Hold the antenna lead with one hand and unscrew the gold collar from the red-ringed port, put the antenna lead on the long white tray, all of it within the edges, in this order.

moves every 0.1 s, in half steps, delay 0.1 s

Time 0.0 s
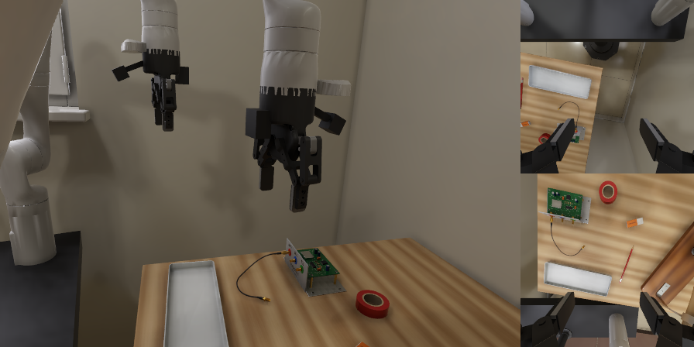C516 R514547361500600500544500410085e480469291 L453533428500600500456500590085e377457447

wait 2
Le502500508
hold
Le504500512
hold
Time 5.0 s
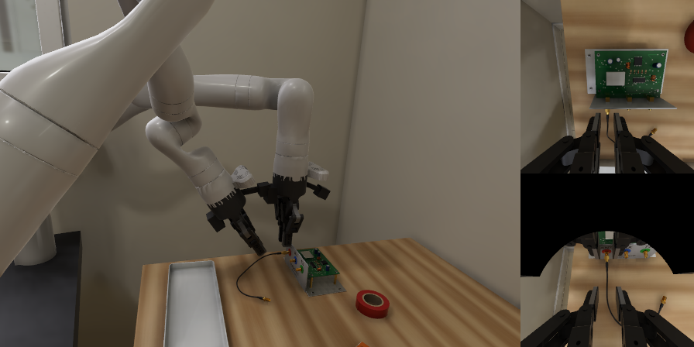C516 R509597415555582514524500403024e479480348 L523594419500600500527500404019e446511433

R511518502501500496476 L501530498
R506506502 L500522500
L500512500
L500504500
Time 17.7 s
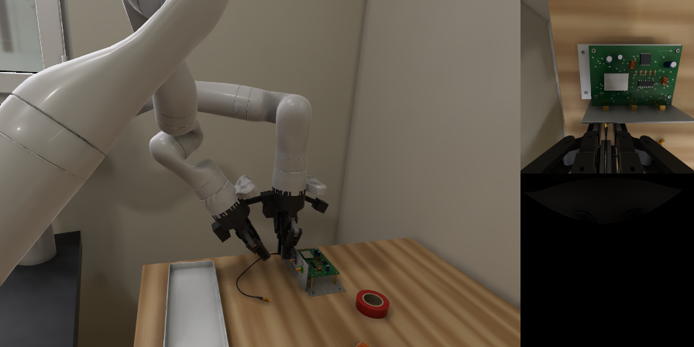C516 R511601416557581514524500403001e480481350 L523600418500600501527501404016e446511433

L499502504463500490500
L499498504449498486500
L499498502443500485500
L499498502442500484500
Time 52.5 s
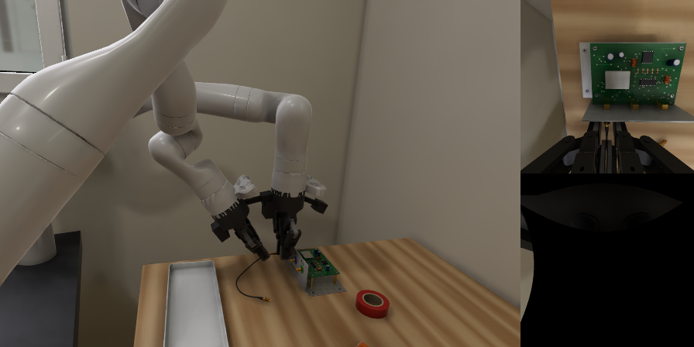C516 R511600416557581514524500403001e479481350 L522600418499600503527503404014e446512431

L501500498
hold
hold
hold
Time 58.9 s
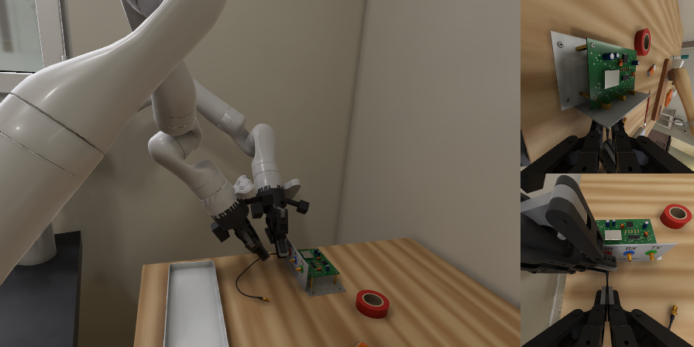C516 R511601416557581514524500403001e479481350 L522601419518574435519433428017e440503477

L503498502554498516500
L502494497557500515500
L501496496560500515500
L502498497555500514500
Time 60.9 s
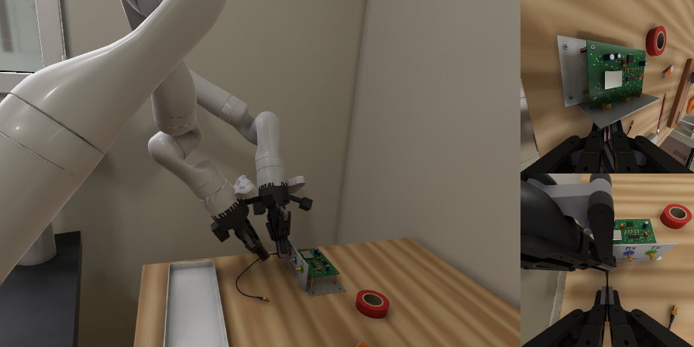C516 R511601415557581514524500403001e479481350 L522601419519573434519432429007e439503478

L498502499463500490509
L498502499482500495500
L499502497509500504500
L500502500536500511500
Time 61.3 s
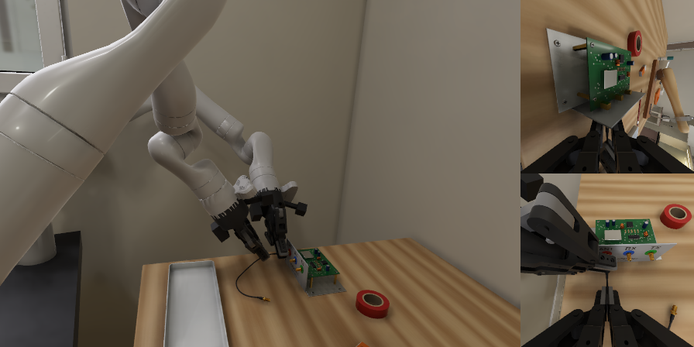C516 R511601416557581514524500403001e479481350 L522602419521563425517422440017e439509488

L502492497551502514500
L502496501554500516500
L503496499555500514500
L503498499558500514500
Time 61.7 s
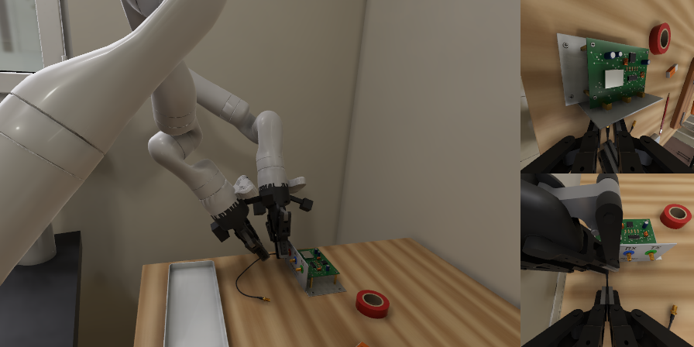C516 R511601416557581514524500403001e479481350 L522601419513587453523451416016e440499463

L502496497558500516500
L501498498555500514500
L502500501552500512500
L501500498543500511484
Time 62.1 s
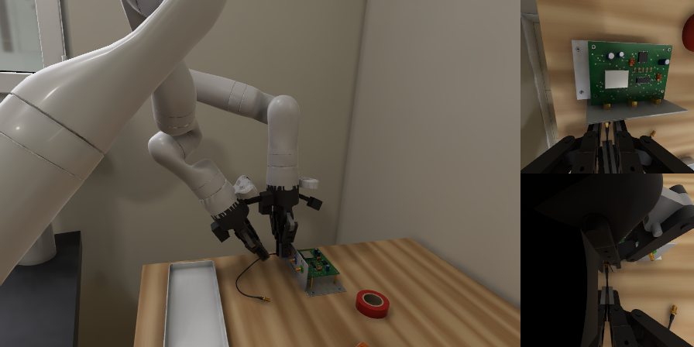C516 R511601415557581514524500403001e479481350 L522600419503599490526489404016e444505438

L499500497529498507500
L501502503506500502500
L502502504480500494500e487466532
L501500506460500488500e477440569
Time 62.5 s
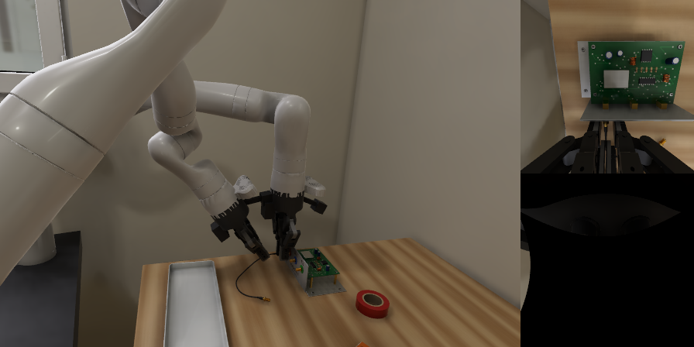C516 R511601415557581514524500403001e479481350 L522601418502600491527491404007e445508434

L501496503448500485500
L499496502443500485500
L499498502443500485500
L499498502448500485500
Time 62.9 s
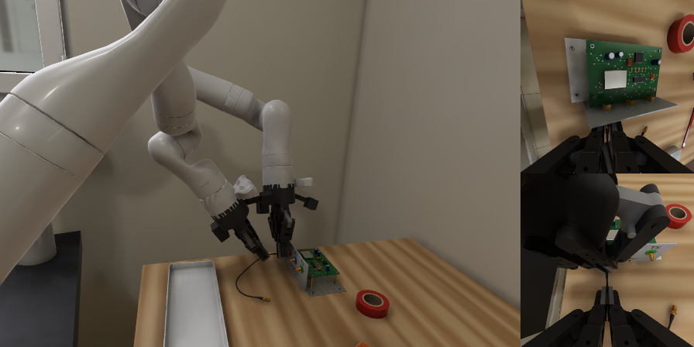C516 R511601415557581514524500403001e479481350 L522601418513589455523453415007e440499459

L499498502449500486500
L499498502450500489500
L498498503454500489510
L499498504469500492509
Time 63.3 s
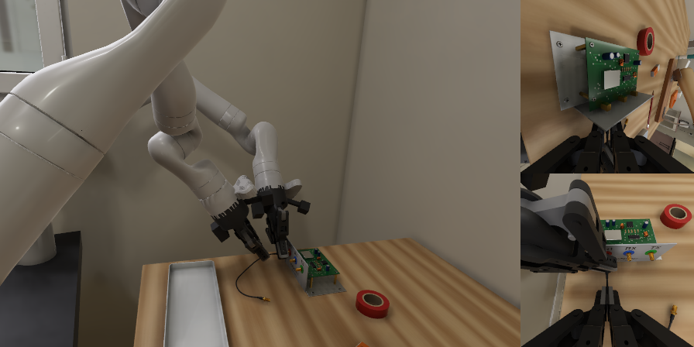C516 R511601415557581514524500403001e479481350 L522601418520564426517423438007e440507484

L499498504491500496500
L499498502520500506500
L499498502543500514500
L501496498552500515500
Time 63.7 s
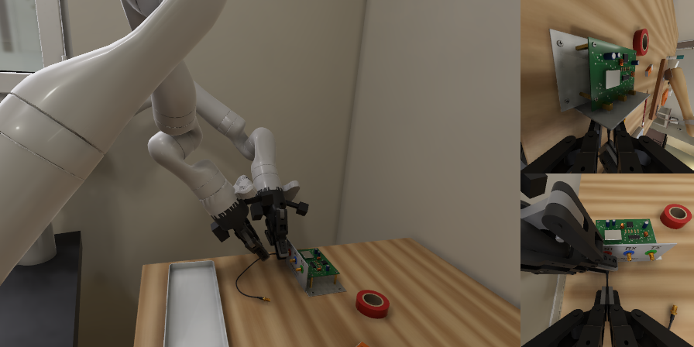C516 R511601415557581514524500403001e479481350 L522601419518572433519430431016e440504478

L501498498555500514500
L501496498555500514500
L502496497557500515500
L501500498557500515500
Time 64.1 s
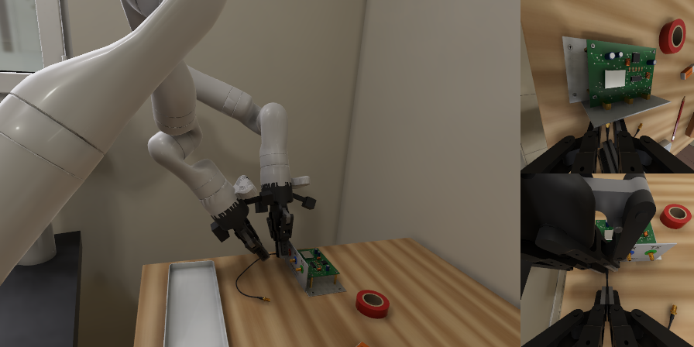C516 R511601415557581514524500403001e479481350 L522600419509594466525465410016e441499452

L501500496553500513500
L502500497549500513484
L501500498537500510500
L499502497521500504500
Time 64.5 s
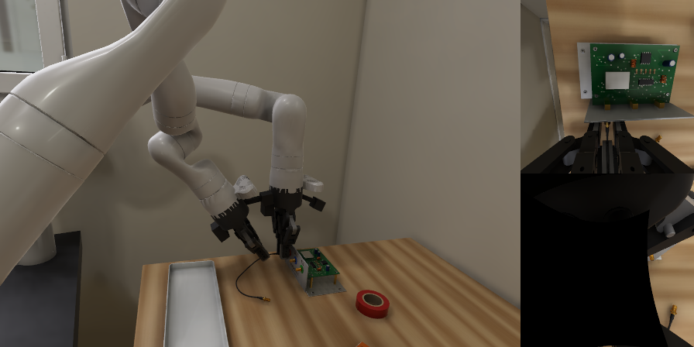C516 R511601415557581514524500403001e479481350 L522600418500600498527498404016e445509433

L499504502497500498500
L500504500471500493500
R499500502 L499500504453500488500
L501500503445500486500
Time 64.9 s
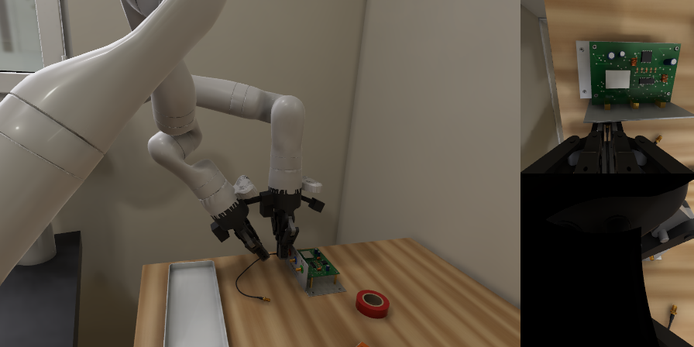C516 R511601415557581514524500403001e479481350 L522601418505598482526481405007e443503442

L499500502443500485500
L500500500446500484500
R500500500 L500500500449500486500
L500502500451500487500
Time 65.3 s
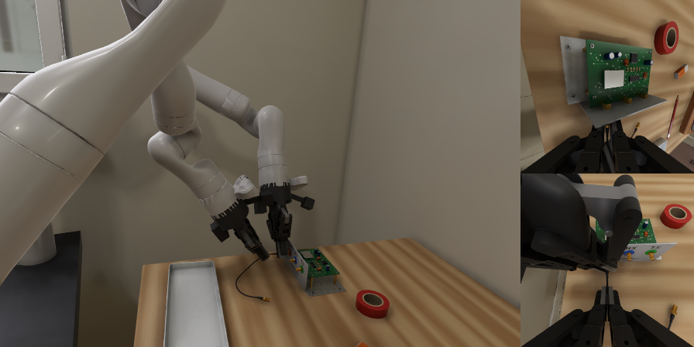C516 R511601415557581514524500403001e479481350 L522601419516581444521442422007e440500469

L499502502449500486500
L499500502457500489510
L501500503476500494509
L500500500503500502500
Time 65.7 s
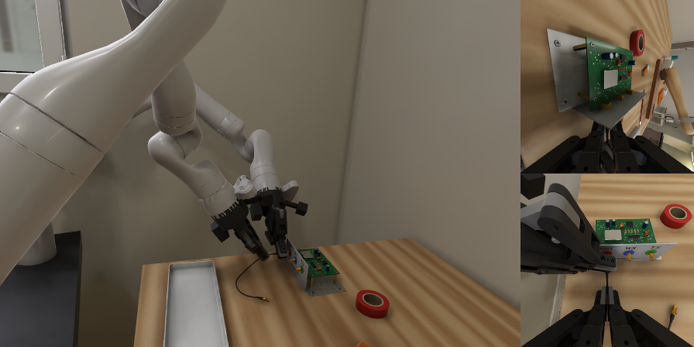C516 R511601415557581514524500403001e479481350 L522601419522559422515419443007e440510489

L500500500531500511500
L500500500548500514500
L499498497553500513500
L501496496555500514500
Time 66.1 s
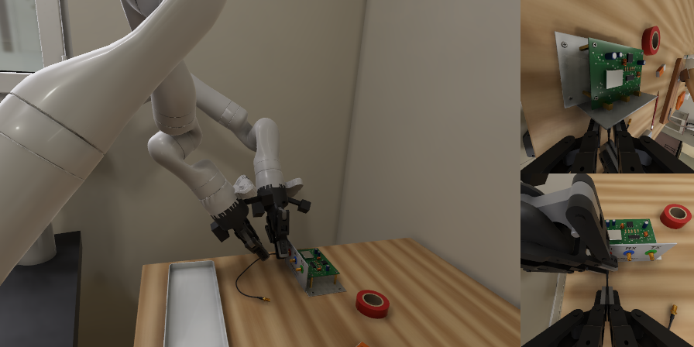C516 R511601416557581514524500403001e479481350 L522601419516581443522441422016e440500470

L502496497557500515500
L502498497557500515500
L501498496555500514500
L501502496552500515500
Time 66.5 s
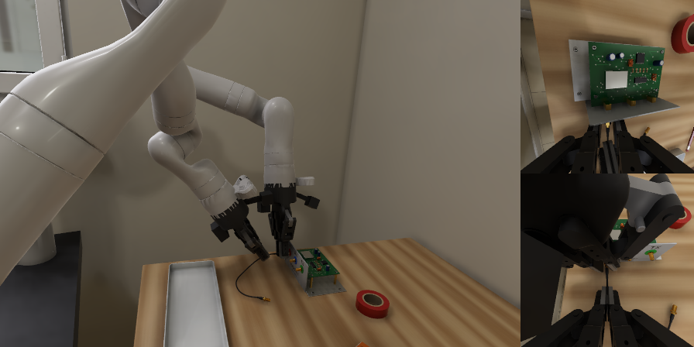C516 R511601415557581514524500403001e479481350 L522600419506598479526478406016e442502444

L499502497545500512484
L499502497531500508500
L498502499517500504500
L498502499
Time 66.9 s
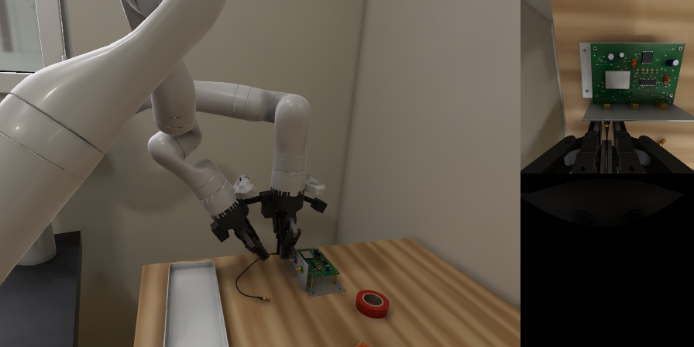C516 R511601415557581514524500403001e479481350 L522600418500600502527502404008e446511431

hold
hold
hold
hold
L498504499482500495500
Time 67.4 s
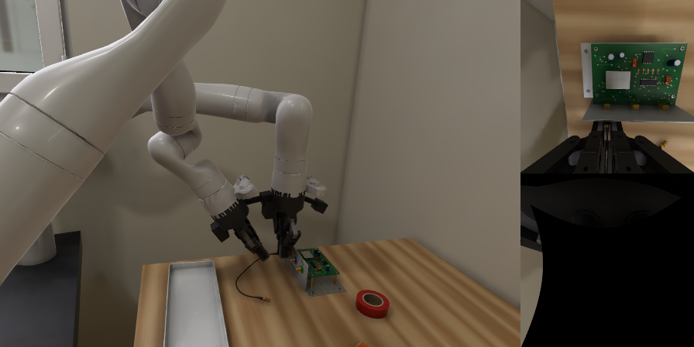C516 R511601415557581514524500403001e479481350 L522600418500600503527503404007e446512430

L498504499463500490500
L497504501451500487500
L497506501447502487500
L498506499445502486500
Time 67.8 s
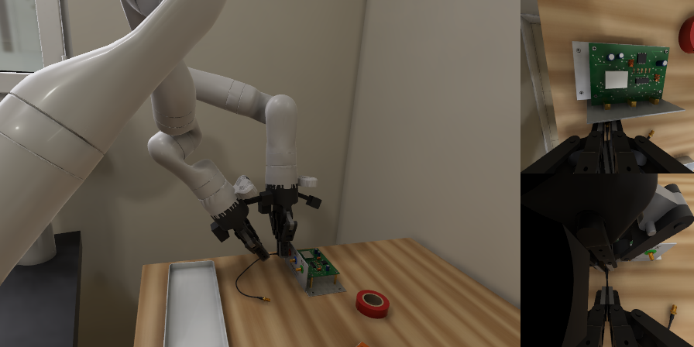C516 R511601415557581514524500403001e479481350 L522600419510594469525467409007e441499451

L498506499448500488500e493502610
L498506499450500489500
L497506498451500487500
L497506498451500487510
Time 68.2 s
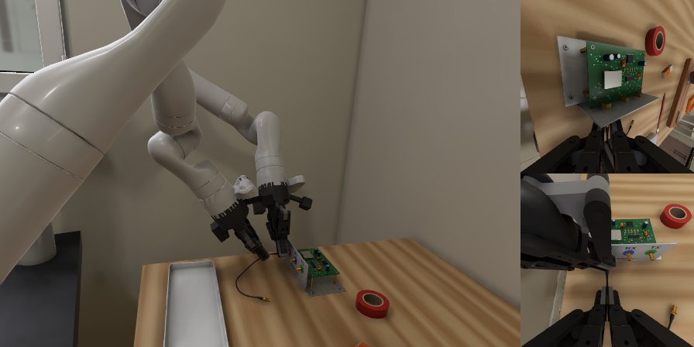C516 R511601415557581514524500403001e479481350 L522600419519573435519432429007e439502477

L499504497462500492509
L499502497481500497500
L498504496509502504500
L499504494536502511500
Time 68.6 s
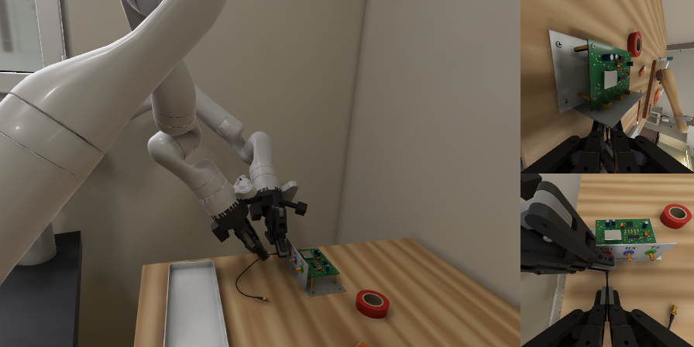C516 R511600415557581514524500403001e479481350 L522601419520565427517424437017e440508487

L501500496551500514500
L503494502555498514500
L502494501557500515500
L501496498557500515500
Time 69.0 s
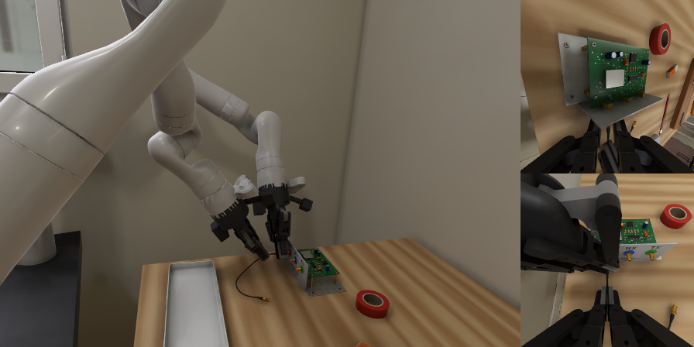C516 R511601416557581514524500403001e479481350 L522601419512587453524451416016e440499461

L503496499558500514500
L503496499556500513500
L504498498553500513500
L503498499543500511484
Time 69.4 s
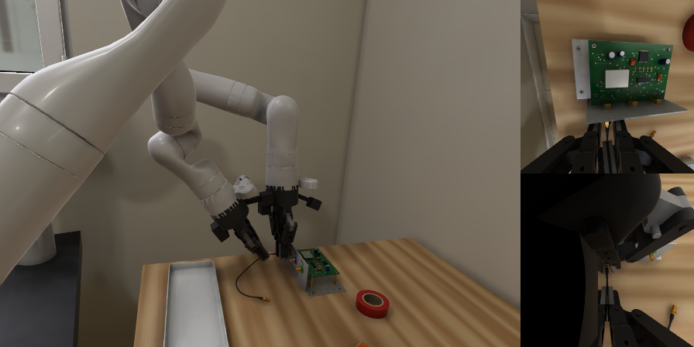C516 R511601415557581514524500403001e479481350 L522601418503599490527489404016e444505437

L501498498529500507500
L501500503506500502500
L499500502480500494500
L502500508462500489500
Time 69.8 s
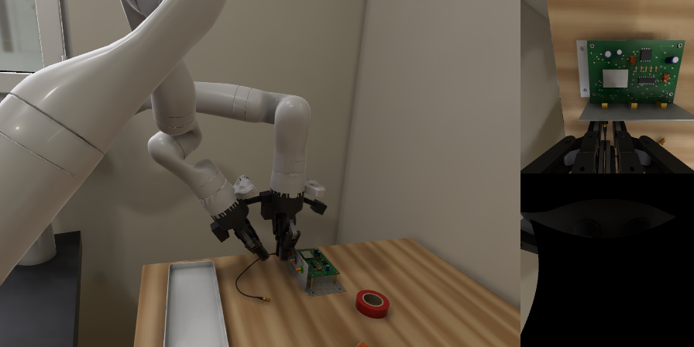C516 R511601415557581514524500403001e479481350 L522601418501600495527495404007e444507434

L502496501448500485500
L502498501443500485500
L501498503446500484500
L501498503448500485500
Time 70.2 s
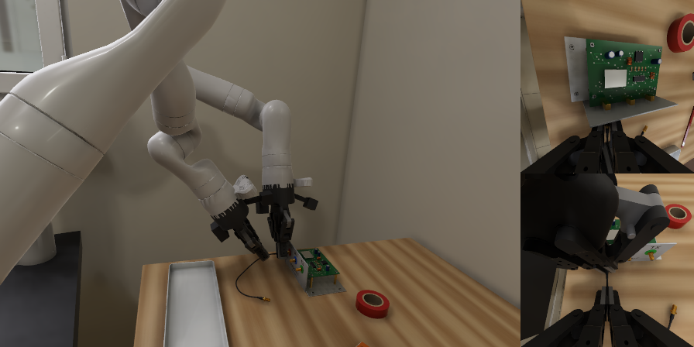C516 R511601415557581514524500403001e479481350 L522601418512589455523454415007e440499460

L501498503449500486500
L501498503451500487500
L501498503455498488510
L499498504469498492509
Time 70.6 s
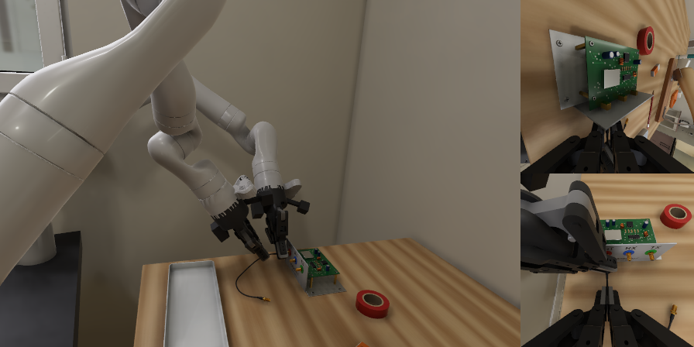C516 R511601415557581514524500403001e479481350 L522601418521564426517423438007e440507485

L499498504489500498500
L501498503520500506500
L502498501545500512500
L502494494552500515500
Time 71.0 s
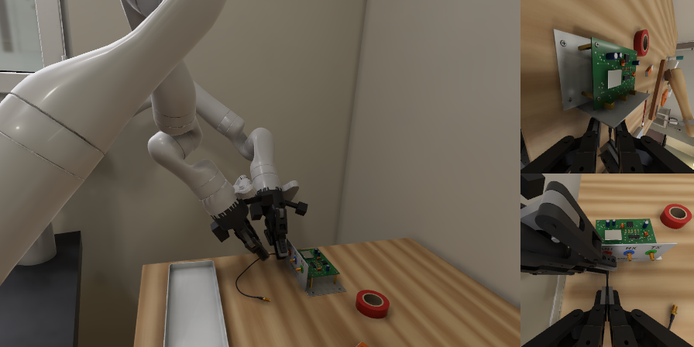C516 R511600415557581514524500403001e479481350 L522601419519571433519430431016e439504479

L502500501554500516500
L501498498557500515500
L502496494560500515500
L501498496557500515500
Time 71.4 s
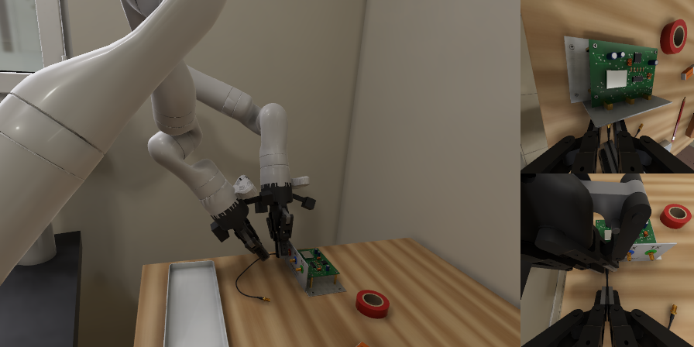C516 R511601415557581514524500403001e479481350 L522600419509594466525465410016e441499452

L501500498553500513500
L501502498551500514484
L502500494537500510500
L499502497520500506500
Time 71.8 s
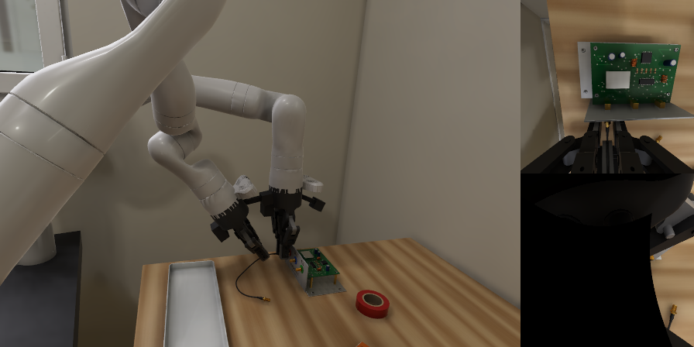C516 R511601415557581514524500403001e479481350 L522600418500600498527498404016e445509433

L499502504496500499500
R500500500 L500502500469502492500
L499500502454500487500
L499500502445500486500
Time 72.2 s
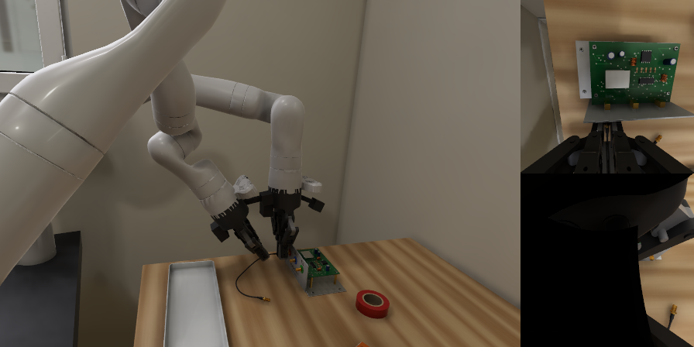C516 R511601415557581514524500403001e479481350 L522601418505598482526481405007e442502442

L499500502443500485500
L499500502447500487500
L500502500449500486500e495514611
L500502500449500486500
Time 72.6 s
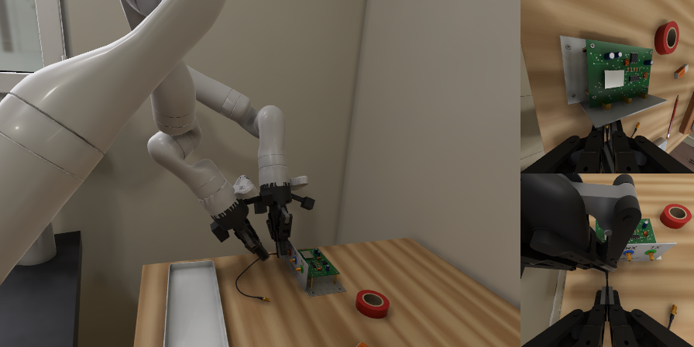C516 R511601415557581514524500403001e479481350 L522601419516581444521441422007e440500469

L499502502451500487500
L499500502459500490510
L499500502476500494509
L500500500503500502500
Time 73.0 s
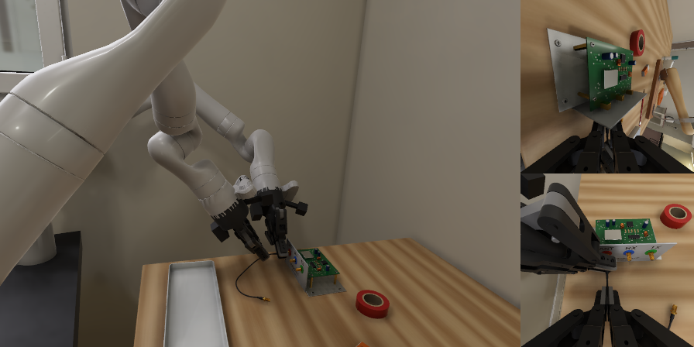C516 R511601415557581514524500403001e479481350 L522601419522559422515419443007e440510489

L498500499531500511500
L499498497549500513500
L499498497553500513500
L502496497555500514500
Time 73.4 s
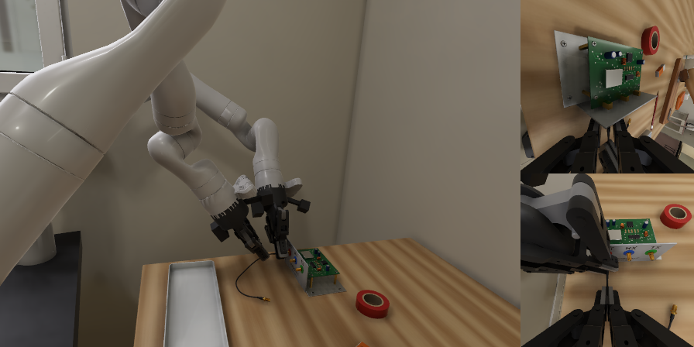C516 R511600416557581514524500403001e479481350 L522601419516580443522441423016e440500469

L503498499557500515500
L502496497558500516500
L502498497557500515500
L502500494552500515500
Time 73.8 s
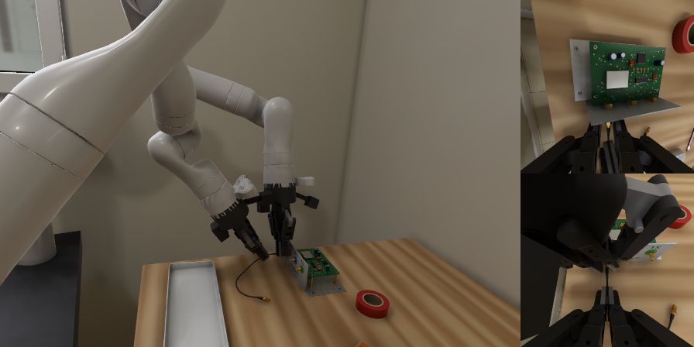C516 R511601415557581514524500403001e479481350 L522600419506598479526479406016e442502443

L499502497545500512484
L498502496531500508500
L498502499517500504500
hold
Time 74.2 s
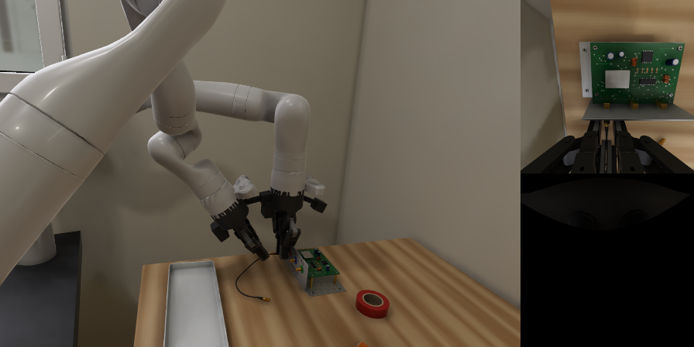C516 R511601415557581514524500403001e479481350 L522600418500600502527502404014e446511431

L500502500
hold
hold
hold
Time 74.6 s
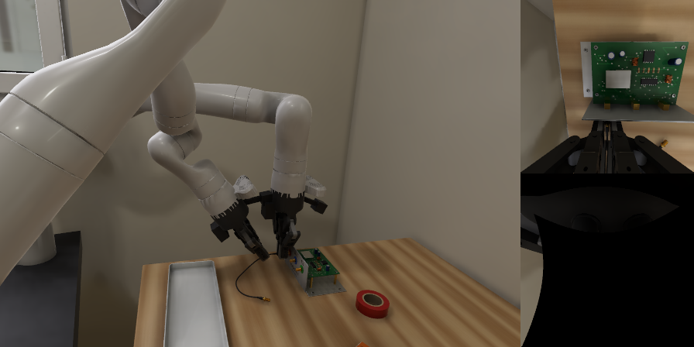C516 R511601415557581514524500403001e479481350 L522600418499600503527503404007e446512430

hold
L500502500482500495500
L500502500463500490500
L499502502451500487500
R500500500 L500502500445500486500
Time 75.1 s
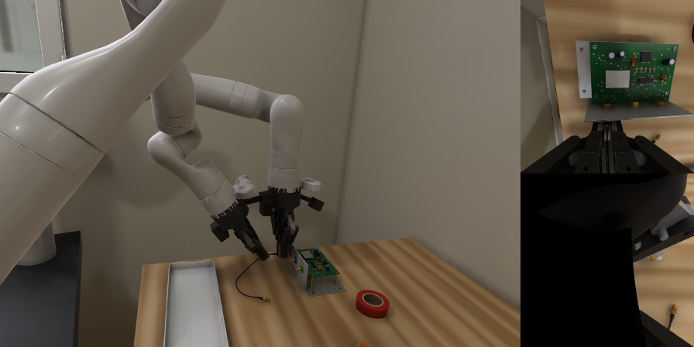C516 R511601415557581514524500403001e479481350 L522600418506598480526479406007e442502443

L499502502443500485500
L500504500443500485500
L500504500445500486500
L500504500446500484500
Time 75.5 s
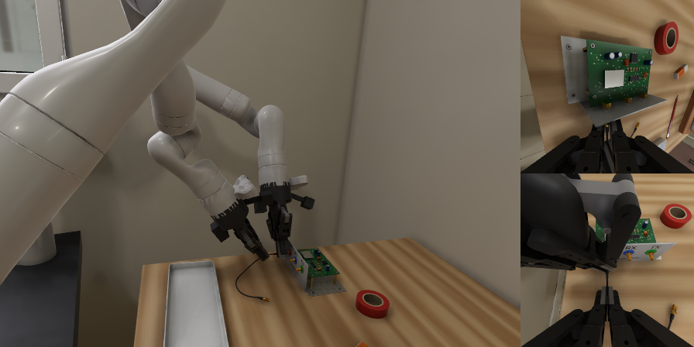C516 R511601415557581514524500403001e479481350 L522600419516581443522441422007e440500469

L500504500448500485500
R498500499 L498502499459500490500
R496500499 L497502498476500494500
R496500499 L497500498
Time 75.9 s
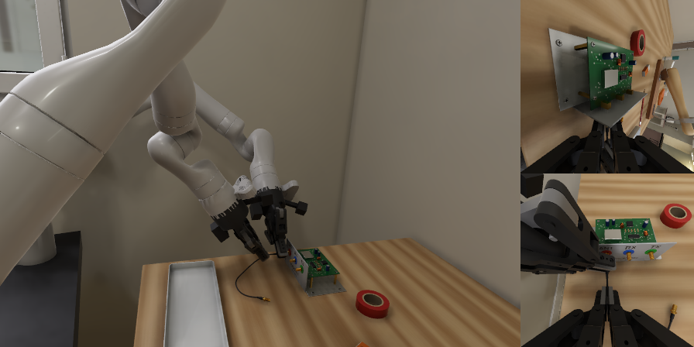C516 R510601415557581514524500403001e479480350 L522601419522560423516420442007e439509489

L498500499496500499500
hold
L500502500500500500500
L500500500502500501517
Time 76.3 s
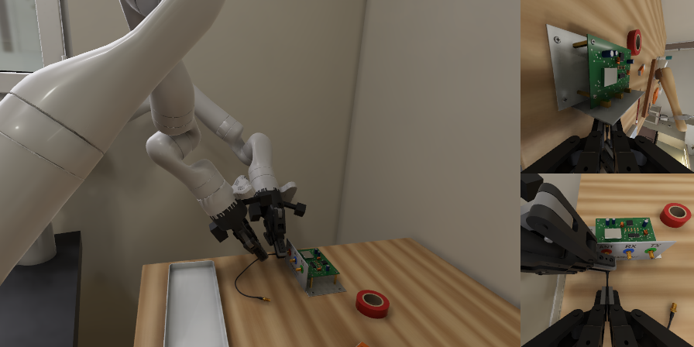C516 R510601415557581514524500403001e479480350 L521601419522558422516419444007e439510490

L500500500500500500500
L500500500
hold
hold
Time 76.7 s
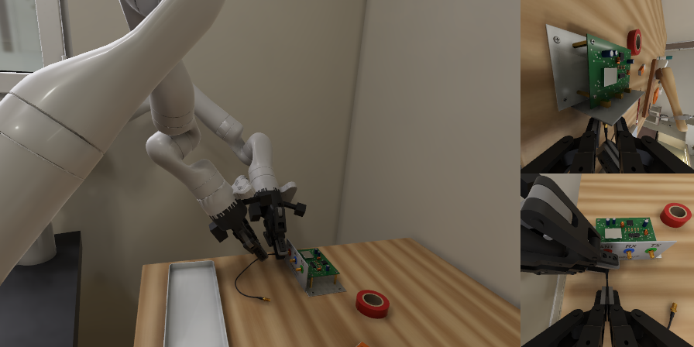C516 R510601415557581514524500403001e479480350 L521601419522558422516419444024e439510490

hold
hold
R498500499 L498498503503500499500
R494500498 L497494508506500502500
R489498498 L495488516512500503500
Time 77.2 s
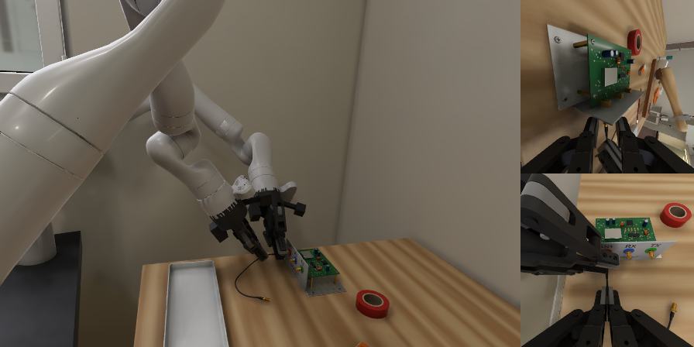C516 R510601415557581514524500403001e478480350 L521600420522560423516420442024e439508489

R488498497 L494480524520500506500
R486494496 L489468536528500509500
R486490496 L484458547534500510500
R489474498 L480446556543500511500
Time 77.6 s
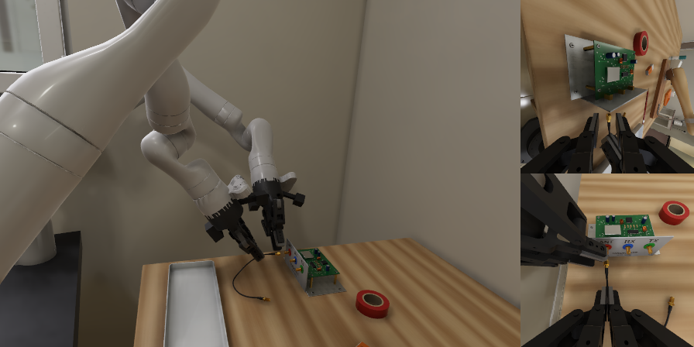C516 R507600415557581514524500403001e477479350 L519595426519572434520431430024e434497480

R497460498499498502500e495482471 L477434561549502513500
R499440497501496503500e493472452 L475420560551502514500
R498430492498494506500e489466440 L473414564552500515500
R496420488497490508500e497468427 L471416555548500514500
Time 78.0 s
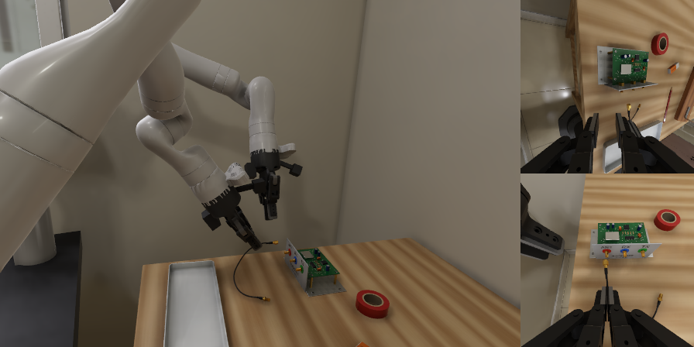C516 R506590414556582515526500403001e474473340 L514580439511592462524461411024e428485464

R496420481497488508500e505474420 L474422547542500513500
R493424474496486509500e506478418 L479438539536500511500
R491426470495486511500e506482418 L484448528528500509500
R490430465495486511500e497482420 L487458520521500509500
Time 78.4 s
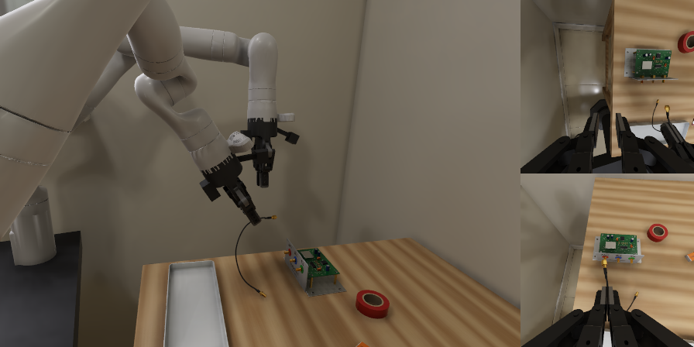C516 R504570408548586519537500407001e475468323 L508563450503600492527491404024e427483455

R485436457495484511500e486480419 L489472517515500507500
R483444449495482511500 L493482510509502504500
R481458438494482513500 L497492505506502502500
R477474428491480513500
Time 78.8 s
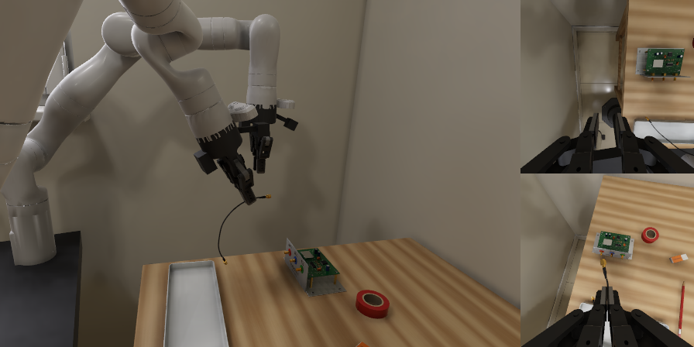C516 R501558399539589521547500412001e470463304 L507558452501600499527499404024e428484452

R476490423491480513500
R477502421492482512500
R477508425491480513500
R479512434490480512500 L500500500
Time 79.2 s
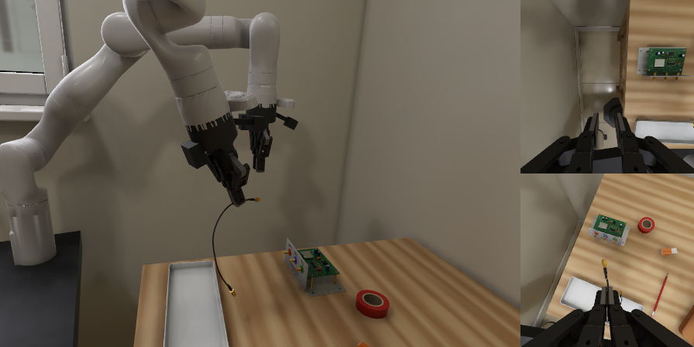C516 R495556382529593521560500420001e468464287 L506558452500600500527500404024e428484452

R483514441491484511500
R485514450492484509500
R488512459492488509500 L500500500
R490510467493490507500
